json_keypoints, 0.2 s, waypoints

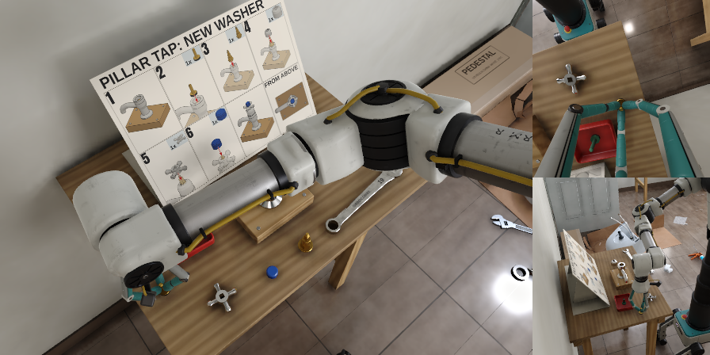R 493 184 870, 0 0 -100, 72 70 0, 4, tips 0 -9 199, 7 4 199, -7 4 200. Base. Camera 177 175 1633, 43 -31 -85, -59 -81 0
{"arm": {"points": [493.3, 183.0, 989.6, 484.1, 175.0, 869.6, 501.6, 192.0, 869.6], "thumb": [0.0, -8.9, 199.1], "index": [7.4, 4.3, 199.0], "middle": [-7.1, 4.2, 199.7]}, "base": [0.0, 0.0, 0.000]}

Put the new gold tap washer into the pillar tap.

{"arm": {"points": [493.4, 183.0, 990.6, 485.8, 176.5, 870.6, 500.2, 190.4, 870.6], "thumb": [0.0, -1.1, 196.1], "index": [-2.3, -1.0, 194.8], "middle": [3.7, -1.9, 194.7]}, "base": [-0.1, 0.0, 0.000]}
